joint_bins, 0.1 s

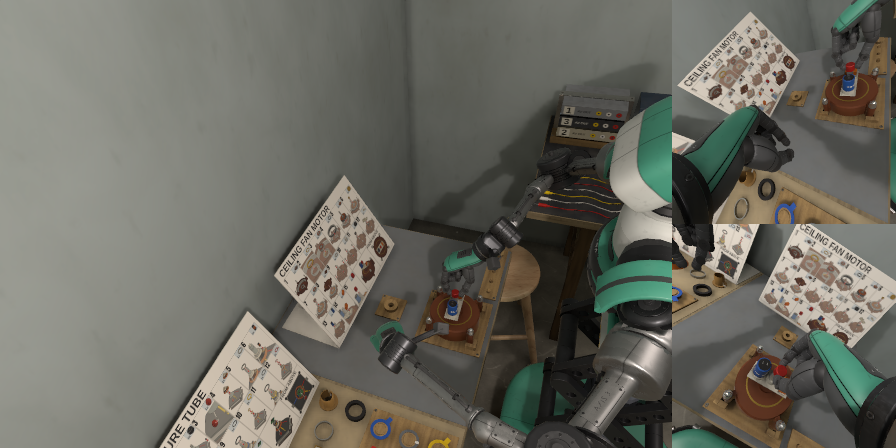R joints 49 36 -72 123 22 -77 78, 404 14 140, -2 23 -97, 100 10 0, 6, tips 15 32 124, 15 62 125, 7 45 63, -10 42 56, -22 41 51. L joints 72 72 -79 101 107 -51 -27, 472 249 178, -14 -12 -98, -67 74 0, 0, tips 15 -37 124, 16 -57 125, 6 -44 74, -10 -40 66, -21 -39 60. Torso joints 301. Base. Camera 238 836 1235, 37 -62 -70, -91 -39 -13

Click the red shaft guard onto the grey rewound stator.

127 128 128 127 127 129 128 0 128 128 128 128 128 128 128 128 128 128 128 128 128 128 128 128 128 128 128 128 128 128 1 128 128 128 128 128 128 128 128 128 128 128 128 128 128 128 128 128 128 128
